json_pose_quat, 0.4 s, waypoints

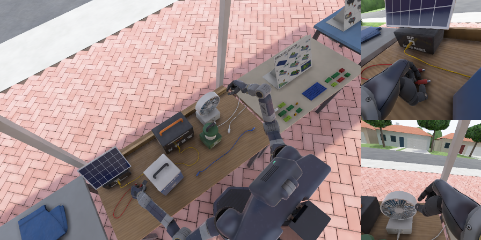R 581 -366 369, 43 40 -81, 87 -43 25, 0, tips 15 35 125, 16 58 125, 6 43 74, -10 40 66, -22 39 60. L 637 460 3, 28 -34 -90, -77 -63 0, 11, tips 17 -28 106, 18 -65 108, 7 -43 74, -10 -40 66, -21 -40 59. Base. Camera 122 294 1426, 43 -25 -87, -67 -74 -13
{"right": {"position": [0.581, -0.366, 0.369], "rotation": [0.049, -0.789, -0.530, -0.308], "gripper": 0.000, "thumb": [0.015, 0.035, 0.125], "index": [0.016, 0.058, 0.125], "middle": [0.006, 0.043, 0.074], "ring": [-0.010, 0.040, 0.066], "little": [-0.022, 0.039, 0.060]}, "left": {"position": [0.637, 0.460, 0.003], "rotation": [0.096, 0.880, -0.417, 0.205], "gripper": 0.011, "thumb": [0.017, -0.028, 0.106], "index": [0.018, -0.065, 0.108], "middle": [0.007, -0.043, 0.074], "ring": [-0.010, -0.040, 0.066], "little": [-0.021, -0.040, 0.059]}, "base": [0.000, 0.000, 0.000]}

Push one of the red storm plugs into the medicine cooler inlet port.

{"right": {"position": [0.580, -0.366, 0.369], "gripper": 0.001, "little": [-0.021, 0.039, 0.060]}, "left": {"position": [0.637, 0.459, -0.009], "rotation": [0.095, 0.881, -0.416, 0.205], "thumb": [0.017, -0.029, 0.106], "index": [0.017, -0.066, 0.107], "ring": [-0.010, -0.041, 0.066]}}
